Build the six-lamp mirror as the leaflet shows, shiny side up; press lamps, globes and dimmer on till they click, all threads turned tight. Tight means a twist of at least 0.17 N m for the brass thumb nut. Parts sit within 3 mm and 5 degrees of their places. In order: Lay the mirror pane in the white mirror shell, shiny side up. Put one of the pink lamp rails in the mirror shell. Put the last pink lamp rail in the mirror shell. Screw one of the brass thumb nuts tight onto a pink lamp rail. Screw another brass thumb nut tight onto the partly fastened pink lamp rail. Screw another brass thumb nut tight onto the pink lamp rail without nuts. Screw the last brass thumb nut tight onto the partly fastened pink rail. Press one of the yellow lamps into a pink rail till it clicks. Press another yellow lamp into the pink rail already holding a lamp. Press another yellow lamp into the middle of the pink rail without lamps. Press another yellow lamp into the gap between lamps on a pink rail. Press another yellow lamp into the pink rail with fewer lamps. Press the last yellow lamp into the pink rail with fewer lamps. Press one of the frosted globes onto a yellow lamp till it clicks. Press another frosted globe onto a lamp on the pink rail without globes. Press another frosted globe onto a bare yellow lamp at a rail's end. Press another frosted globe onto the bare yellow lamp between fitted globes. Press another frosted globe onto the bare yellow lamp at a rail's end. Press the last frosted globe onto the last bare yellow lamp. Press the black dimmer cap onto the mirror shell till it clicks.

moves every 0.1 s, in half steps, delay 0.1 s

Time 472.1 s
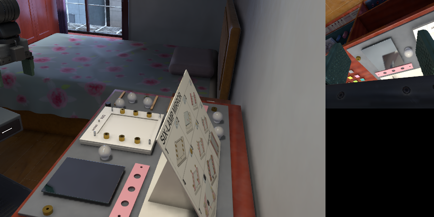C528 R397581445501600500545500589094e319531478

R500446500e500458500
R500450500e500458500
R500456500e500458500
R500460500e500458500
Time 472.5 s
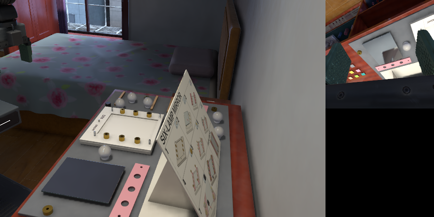C528 R397571445501600500545500589094e319522478

R500460500e500458500
R500460500e500458500
R500460500e500458500
R500464500e500458500
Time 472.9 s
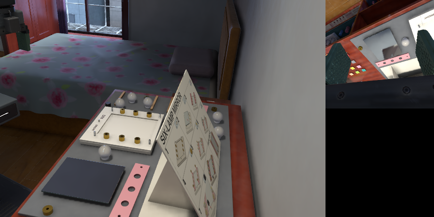C528 R397563445501600500545500589094e319513478

R500478500e500464500
hold
hold
hold
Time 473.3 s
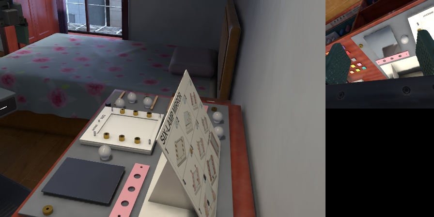C528 R397560445501600500545500589094e319509478

hold
hold
R529504483499514494460
R560510467496528491460
R586526452496540488460
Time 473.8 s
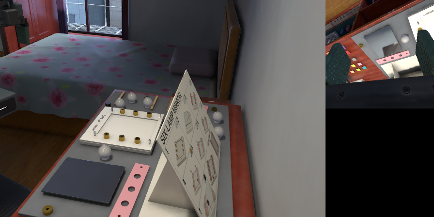C528 R401560443503600499551499586094e324510476

R595540446497548486500
R598554440499552486460
R597564442499552486460
R591570443499552486460
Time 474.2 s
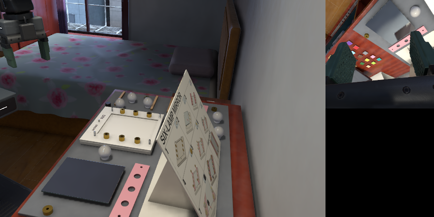C528 R424571430512599495580494559065e341515468

R586576445501552487460
R582582447502552485464
R579588448502552485500
R573590451503550483500
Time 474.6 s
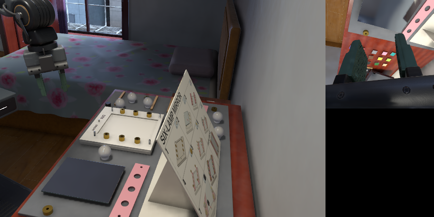C528 R439586420518598492594486530033e357526459

R568596455505550484500
R561602458505550484500
R556608459505550484500
R547612466508550484500
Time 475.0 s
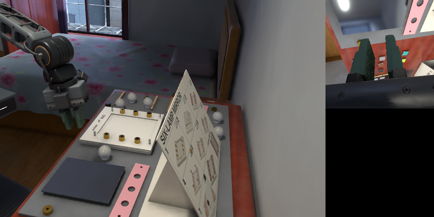C528 R453606411524596488597475494020e369541453

R536610473508546486500
R522592483508536491500
R511566493506526494500
R504542498503518495500
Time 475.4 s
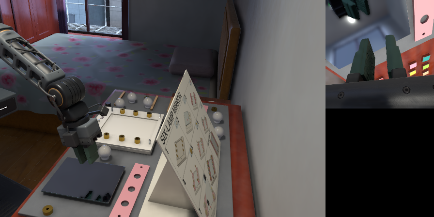C528 R460629406527595486587469462020e375553449

R503528499502512497500
R501514498
hold
hold
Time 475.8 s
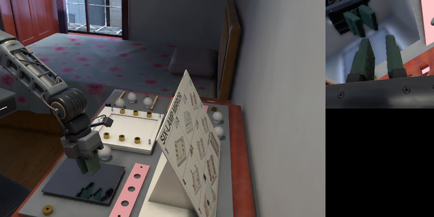C528 R460632405528595486585469457020e376555449

hold
R502520501
R503538502
R503540502
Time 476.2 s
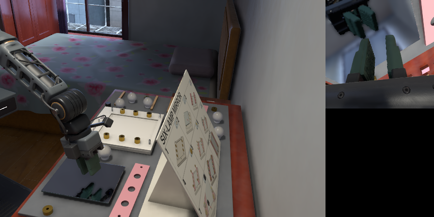C528 R461635406528595486585469457020e377557448

R502526501
R499514502
R497508501
R489506503
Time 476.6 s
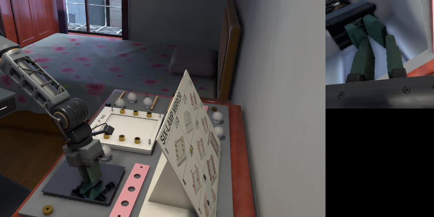C528 R461639406528595486585468457019e378559448

R476506504
R469506504
R471506505
R468506506
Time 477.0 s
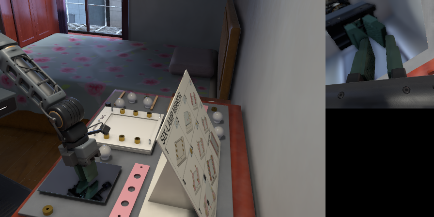C528 R457639406529595486585468457019e375554448

R468506506
R468506506
R471506505
R479506504
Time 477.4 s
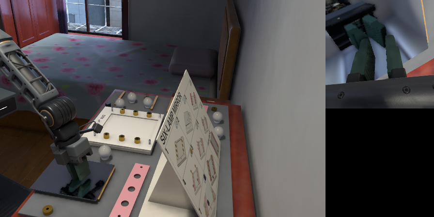C528 R451640408529595485585468457019e373549449

R491500499
R498494499502500501500
R496486500500500500500
R485474502491496492500
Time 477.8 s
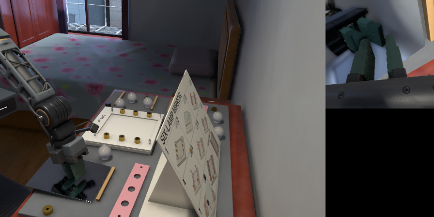C528 R449639408528595486585469457020e372547449

R471470505483492482500
R460472511477490476500
R458480512477488476500
R463486515481488477500
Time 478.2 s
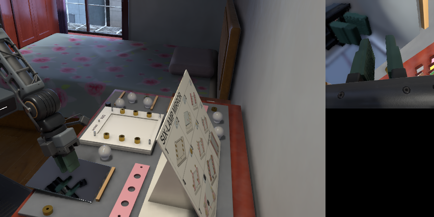C528 R442633410543587475581450469020e364535453

R469492512485490479500
R473494509485492482500
R469496512486490477500
R462494516487486471500
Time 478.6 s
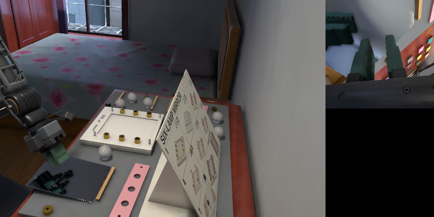C528 R435632412558575469574435482020e359530454

R457496520488484467500
R457498520487486464500
R459504521491486461500
R459506521495486459500
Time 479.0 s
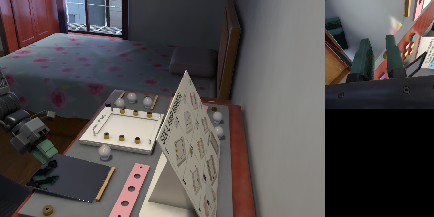C528 R427631416576558470559419494020e356528452

R461512521497488458500
R465518518501488456500
R477526514504490455500
R492530509503490457500
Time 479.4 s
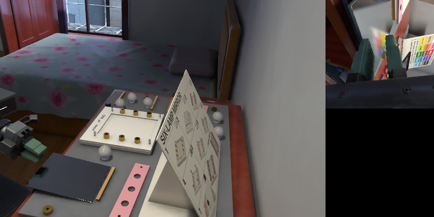C528 R419634420592531478532405499020e360538442

R501526506502492466500
R501518503503494476500
R500508500501498487500
hold
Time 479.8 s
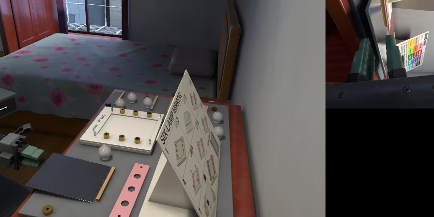C528 R419639421598510483510401498020e364550435

hold
hold
R508504498
R517508499
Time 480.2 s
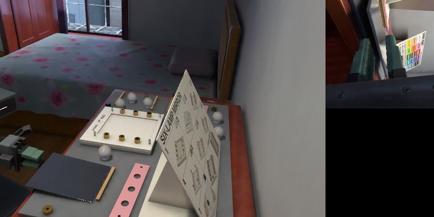C528 R419639421598510483510400498020e364550435

R523508498
R522504495
R517502496
R512500500500500500481
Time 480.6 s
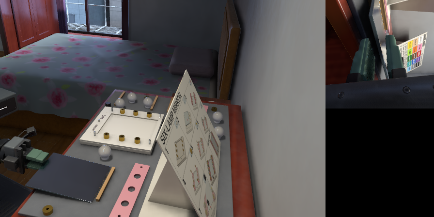C528 R423640421598510483509400498020e366552436

R504500500
R501500498
hold
hold
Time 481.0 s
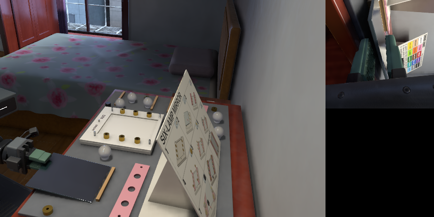C528 R424640421598510483510400498006e367552437

hold
hold
hold
R502474504
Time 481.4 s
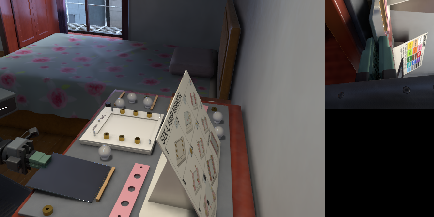C528 R424640421598510483510400498004e367552437

R505450510
R515430528
R526432546
R535446566497500498500
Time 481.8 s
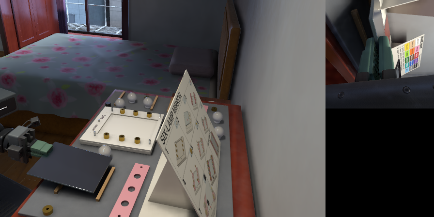C528 R428627428598511482511401497004e364540445

R539468578
R543486583500498500500
R545496584500498500500
R544496586
